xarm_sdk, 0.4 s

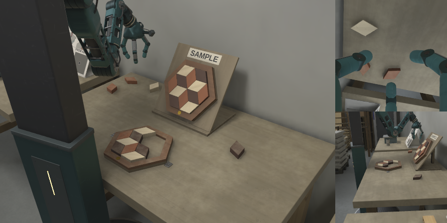R 495 72 199, 0 0 -100, -86 50 0, 66, tips 0 -42 153, 36 21 152, -35 20 152. Base. Camera -704 -699 747, 76 40 -51, 44 -90 -4
arm.set_servo_cartesian([495.1, 71.5, 198.7, 179.9, 0.0, -120.3])
arm.set_gripper_position(381)
arm.move_thumb(0.0, -41.7, 152.6)
arm.move_index(35.9, 20.7, 152.3)
arm.move_middle(-35.5, 20.5, 152.0)
base.move(0.0, 0.0, 0.0)

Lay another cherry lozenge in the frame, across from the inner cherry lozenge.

arm.set_servo_cartesian([502.2, 78.6, 187.9, 179.9, 0.0, -119.3])
arm.set_gripper_position(380)
arm.move_thumb(0.0, -41.9, 152.6)
arm.move_index(36.0, 21.1, 152.3)
arm.move_middle(-35.6, 20.8, 152.0)
